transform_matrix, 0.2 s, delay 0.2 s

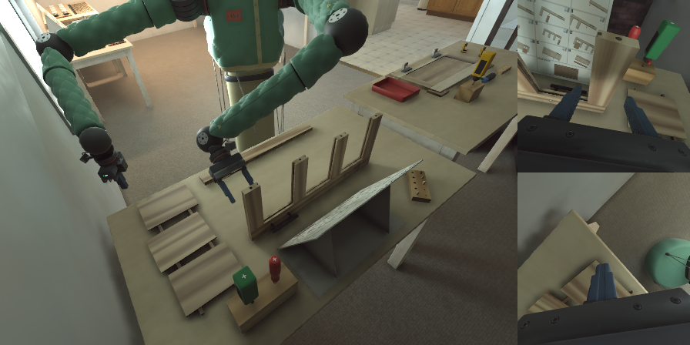R 654 -527 112, 0 0 -100, -100 -3 0, 0. L 819 -78 177, 73 43 -53, 51 -86 0, 71. Base. Camera 1365 -35 782, -72 2 -69, 9 99 -7
right matrix: 0.026 -1.000 -0.002 0.654 -1.000 -0.026 0.005 -0.527 -0.005 0.002 -1.000 0.112; gripper: 0.000
left matrix: 0.454 0.512 0.729 0.819 0.273 -0.859 0.434 -0.078 0.848 0.002 -0.530 0.177; gripper: 0.071
base: 0.000 0.000 0.000

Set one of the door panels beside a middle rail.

right matrix: 0.027 -1.000 -0.001 0.654 -1.000 -0.027 0.004 -0.527 -0.004 0.001 -1.000 0.112
left matrix: 0.454 0.513 0.729 0.806 0.271 -0.858 0.436 -0.085 0.849 -0.001 -0.528 0.186
